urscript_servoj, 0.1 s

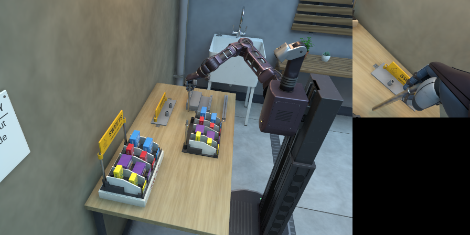R joints 125 52 -122 118 66 -63 71, 520 -187 227, 8 -6 -100, 100 0 8, 4, tips 13 30 104, 21 48 106, 5 45 105, -8 33 52, -17 32 47. Torso joints 674. Base. Camera 344 1122 965, 15 -80 -58, -98 -21 4
servoj([2.1822, 0.9130, -2.1220, 2.0544, 1.1548, -1.0954, 1.2376])
rq_move(242)
set_thumb([0.013, 0.030, 0.104])
set_index([0.021, 0.048, 0.106])
set_middle([0.005, 0.045, 0.105])
set_ring([-0.008, 0.033, 0.052])
set_little([-0.017, 0.032, 0.047])
set_torso([0.674])
set_base([0.000, 0.000, 0.0000])

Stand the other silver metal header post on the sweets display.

servoj([2.1567, 0.9117, -2.1240, 2.0989, 1.1153, -1.1042, 1.2947])
rq_move(255)
set_thumb([0.013, 0.037, 0.102])
set_index([0.020, 0.043, 0.105])
set_middle([0.005, 0.043, 0.104])
set_little([-0.017, 0.032, 0.048])
